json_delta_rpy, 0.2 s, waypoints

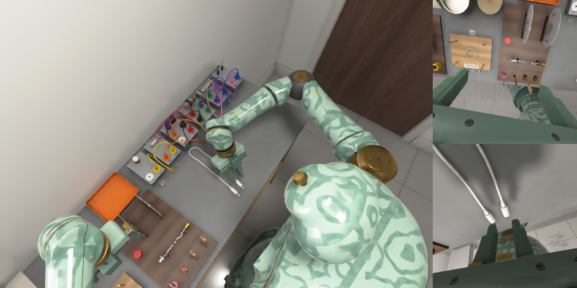R 383 -81 58, -49 8 -87, -15 -99 0, 24. L 416 329 314, 0 0 -100, 0 -100 0, 110. Base. Camera 215 219 974, 30 -34 -89, -74 -67 0

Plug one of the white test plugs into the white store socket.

{"right": {"position": {"x": -7.3, "y": -0.6, "z": -16.3}, "rotation": {"roll": 1.1, "pitch": 7.1, "yaw": 0.6}}, "left": {"position": {"x": -0.1, "y": 0.1, "z": -0.1}}}
